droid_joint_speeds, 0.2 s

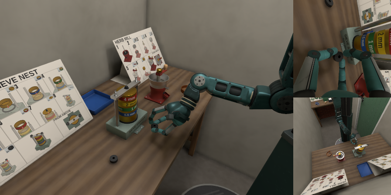R joints -49 -12 105 39 -79 28, 244 334 75, 35 67 -66, 92 -10 38, 23, tips 0 -23 152, 11 6 148, -21 12 152. Torso joints 762. Base. Camera -283 537 577, 79 -26 -55, -28 -96 3

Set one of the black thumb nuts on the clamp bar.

[0.21, 0.21, 0.56, -0.06, -0.58, 0.52, 0.94, 0.000, 0.000, 0.000, 0.000, 0.000, 0.000, 0.000, 0.000, 0.000, 0.000, 0.000, 0.000, 0.00]
